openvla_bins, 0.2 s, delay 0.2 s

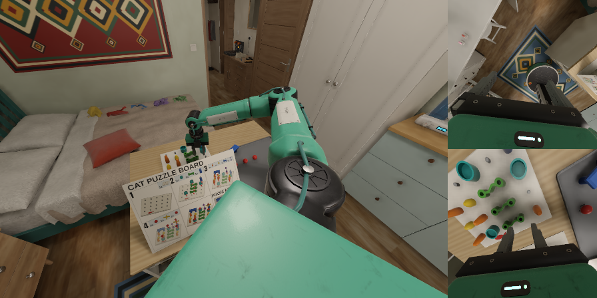R -134 21 814, -2 73 68, 99 -6 9, 38. L -645 313 26, 0 73 68, 57 -56 60, 110. Base. Head -55 43. Camera 695, 0 -73 -68

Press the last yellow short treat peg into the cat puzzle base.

170 125 133 128 132 130 88 128 128 128 128 128 128 255 128 128 128 128 128
